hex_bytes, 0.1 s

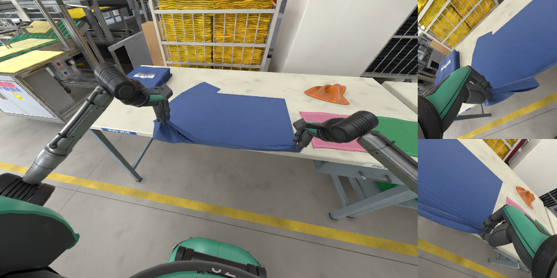R 335 430 340, -1 100 0, 20 0 98, 1, tips 16 36 124, 24 52 126, 5 52 125, -12 48 122, -28 88 110. L -170 335 389, 0 100 -1, -19 -1 -98, 0, tips 14 -42 125, 20 -55 126, 4 -52 125, -12 -47 122, -28 -88 110. Base. Head 12 41. Camera 1286, -2 75 66, 100 3 0

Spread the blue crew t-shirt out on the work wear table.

8008267EC800800800FFF8008008008008008008008008008008008008008008008017707D6800800800FFF800800800800800800800800800800800800800800800800800800800800
